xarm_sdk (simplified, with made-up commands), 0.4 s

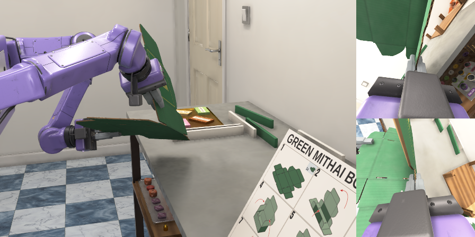R 527 -221 280, 40 55 -74, 92 -22 33, 6. L 433 12 142, 93 -33 13, -2 -42 -91, 7. Base. Camera 376 -1270 539, 18 94 -27, 98 -20 -3
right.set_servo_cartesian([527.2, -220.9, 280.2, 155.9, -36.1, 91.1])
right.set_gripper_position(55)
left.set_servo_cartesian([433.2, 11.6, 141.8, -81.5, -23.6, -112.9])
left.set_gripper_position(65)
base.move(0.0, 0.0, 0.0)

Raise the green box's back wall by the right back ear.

right.set_servo_cartesian([550.5, -228.4, 284.7, 185.5, -39.9, 62.2])
right.set_gripper_position(0)
left.set_servo_cartesian([433.3, 11.5, 142.2, -81.1, -24.0, -113.2])
left.set_gripper_position(0)
